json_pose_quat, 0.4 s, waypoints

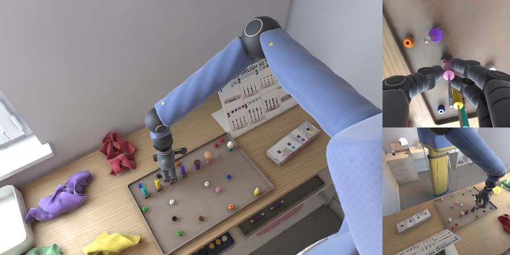R 760 -91 76, 0 0 -100, -88 48 0, 8, tips 0 -16 177, 15 16 178, -15 14 179. Base. Camera 133 215 1258, 50 -36 -79, -64 -77 -6
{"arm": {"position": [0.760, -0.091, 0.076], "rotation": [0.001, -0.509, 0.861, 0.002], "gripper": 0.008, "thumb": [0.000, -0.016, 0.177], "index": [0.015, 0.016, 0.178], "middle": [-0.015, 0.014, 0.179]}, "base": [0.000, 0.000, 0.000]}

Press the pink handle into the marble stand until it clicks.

{"arm": {"position": [0.760, -0.091, 0.081], "gripper": 0.000, "thumb": [0.000, -0.010, 0.175], "index": [0.015, 0.013, 0.177], "middle": [-0.015, 0.012, 0.178]}, "base": [0.000, 0.001, 0.000]}
